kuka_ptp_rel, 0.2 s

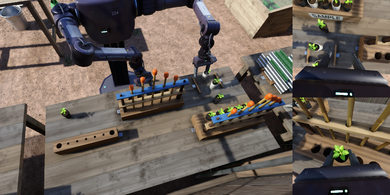R joints 93 -11 -117 99 -58 -45 -5, 431 153 854, 63 26 -73, 37 -93 0, 43. L joints 121 100 -119 108 -73 -8 -82, 430 488 931, 34 0 -94, 0 -100 0, 64. Torso joints 709. Base. Camera 944 -15 1780, -46 13 -88, 26 97 1

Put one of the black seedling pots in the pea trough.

R: PTP_REL {A1 -3.42, A2 0.39, A3 -1.16, A4 -2.02, A5 2.64, A6 -2.24, A7 -3.47}
R: GRIP(42.2)
L: PTP_REL {A1 -0.08, A2 0.01, A3 -0.11, A4 0.05, A5 0.19, A6 -0.08, A7 0.01}
SET_torso({t1 1.1})
